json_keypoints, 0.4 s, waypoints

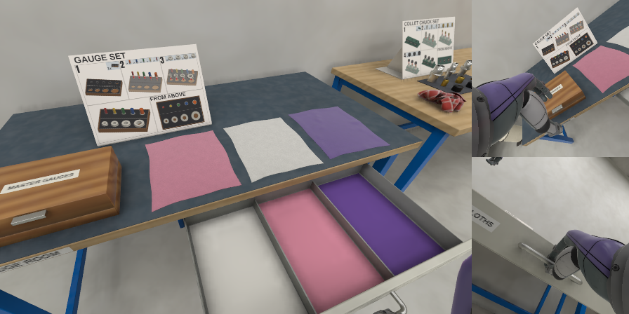R 175 -344 725, 88 0 -47, 47 0 88, 0, tips 14 42 123, 21 51 124, 4 51 122, -12 54 121. L 458 238 1103, 0 1 -100, -100 0 0, 61, tips 15 -9 125, 21 -84 125, 4 -85 125, -12 -85 122. Base. Head -20 41. Camera 174 -30 1295, 71 -26 -66, -34 -94 0
{"right": {"points": [69.2, -344.1, 781.4, 170.6, -344.0, 716.5, 180.0, -344.0, 734.2], "thumb": [14.0, 42.1, 122.8], "index": [20.7, 50.9, 124.1], "middle": [3.8, 50.5, 122.4], "ring": [-12.3, 54.0, 120.6]}, "left": {"points": [458.2, 237.4, 1223.1, 417.5, 238.0, 1103.2, 498.1, 238.3, 1102.9], "thumb": [14.7, -8.9, 124.7], "index": [20.6, -84.0, 125.5], "middle": [3.9, -84.8, 125.4], "ring": [-12.2, -84.9, 121.9]}, "base": [0.0, 0.0, 0.000], "head": [-0.351, 0.720]}

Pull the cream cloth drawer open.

{"right": {"points": [55.9, -342.3, 784.4, 157.3, -342.1, 719.5, 166.6, -342.1, 737.2], "thumb": [19.4, 71.1, 107.4], "index": [19.1, 35.2, 115.8], "middle": [4.1, 47.8, 120.8], "ring": [-11.7, 52.5, 119.8]}, "left": {"points": [457.8, 238.7, 1222.8, 417.0, 238.9, 1103.0, 497.8, 239.5, 1102.7], "thumb": [14.5, -9.0, 124.8], "index": [20.6, -83.9, 125.5], "middle": [3.9, -84.7, 125.3], "ring": [-12.2, -85.1, 122.0]}, "base": [0.0, 0.1, 0.000]}
